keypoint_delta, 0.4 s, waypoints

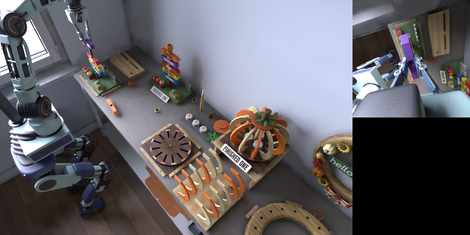R -517 753 1167, -1 100 1, 77 0 64, 21. Base. Camera 1053, -1 78 62, 100 1 0

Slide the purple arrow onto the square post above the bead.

R500557500509500508491500493 B500500500
